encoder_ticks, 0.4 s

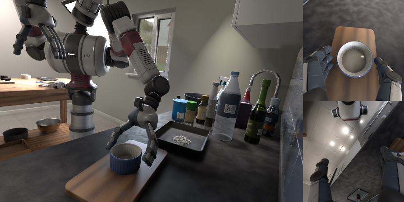R joints 152 -3 45 85 -20 -72 -41, 460 27 308, 0 0 -100, 0 100 0, 126, tips 0 -75 145, 23 74 147, 0 74 147, -23 74 147. L joints 120 2 -34 97 111 -56 -43, 630 382 60, 64 -29 -71, -41 -91 0, 108, tips 0 63 145, 23 -61 147, 0 -62 147, -23 -62 147. Torso joints 254. Camera 1044 422 304, -98 2 -22, 0 100 10
3777,2009,2564,3015,1826,1229,1577,126,0,-75,145,23,74,147,0,74,147,-23,74,147,3412,2072,1659,3157,3312,1416,1564,108,0,63,145,23,-61,147,0,-62,147,-23,-62,147,254

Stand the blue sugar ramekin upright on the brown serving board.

3777,2009,2565,3014,1826,1228,1577,126,0,-75,145,23,74,147,0,74,147,-23,74,147,3501,2054,1610,3222,3246,1385,1599,108,0,63,145,23,-62,147,0,-62,147,-23,-62,147,254
